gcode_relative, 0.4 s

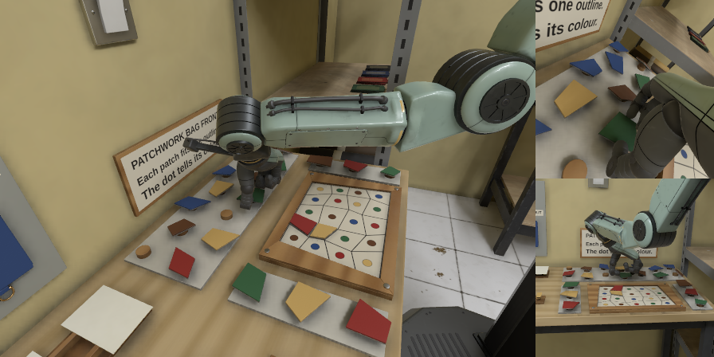R 647 -137 4, 7 -5 -100, -32 -95 2, 25, tips 22 25 129, 22 87 130, 8 52 88, -13 49 78. Base. Camera 606 403 384, 2 -85 -53, -100 1 -4

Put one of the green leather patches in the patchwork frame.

G91 G1 X0.1 Y-0.1 Z2.5 A0.0 B0.0 C0.0 S10.6
M100 (thumb) 0.0 2.5 -0.5
M100 (index) 0.2 -2.1 0.1
M100 (middle) 0.0 0.1 -4.9
M100 (ring) 0.0 -0.3 -3.7
